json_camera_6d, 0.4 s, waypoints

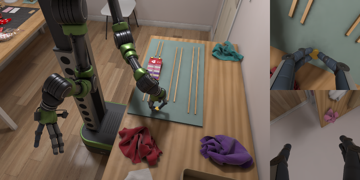R -330 212 742, 1 100 -2, 82 -2 -58, 126, tips 0 -75 146, 12 74 147, -12 74 147. L 131 105 1168, 4 67 75, 99 -15 8, 13, tips 0 15 145, 12 -14 146, -12 -15 146. Base. Camera 985, -4 -67 -74
{"right": {"position": [-0.330, 0.212, 0.742], "rotation": [0.576, 0.014, 0.817, 0.817, -0.016, -0.576], "gripper": 0.126, "thumb": [0.000, -0.075, 0.146], "index": [0.012, 0.074, 0.147], "middle": [-0.012, 0.074, 0.147]}, "left": {"position": [0.131, 0.105, 1.168], "rotation": [-0.168, -0.731, 0.661, 0.985, -0.150, 0.084], "gripper": 0.013, "thumb": [0.000, 0.015, 0.145], "index": [0.012, -0.014, 0.146], "middle": [-0.012, -0.015, 0.146]}, "base": [0.000, 0.000, 0.000]}

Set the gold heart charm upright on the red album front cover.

{"right": {"position": [-0.331, 0.212, 0.742], "rotation": [0.580, 0.006, 0.815, 0.815, -0.015, -0.579], "gripper": 0.126, "thumb": [0.000, -0.075, 0.146], "index": [0.012, 0.074, 0.147], "middle": [-0.012, 0.074, 0.147]}, "left": {"position": [0.129, 0.011, 1.165], "rotation": [-0.075, -0.742, 0.667, 0.996, -0.081, 0.022], "gripper": 0.000, "thumb": [0.000, 0.009, 0.142], "index": [0.012, -0.009, 0.144], "middle": [-0.012, -0.009, 0.144]}, "base": [0.000, 0.001, 0.000]}
